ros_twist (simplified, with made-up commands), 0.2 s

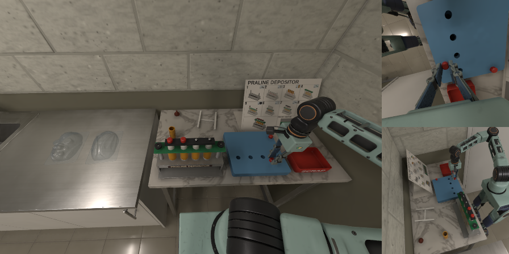R 304 -246 99, 1 0 -100, 100 0 1, 20. Base. Camera -1 132 646, 68 -2 -74, -3 -100 0

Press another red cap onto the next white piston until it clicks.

twist: {linear: {x: 0.015, y: 0.158, z: 0.169}, angular: {x: 0.00, y: 0.00, z: 0.00}}
gripper: {position: 0.011}
cmd_vel: {linear: {x: 0.000, y: 0.000}, angular: {z: 0.00}}
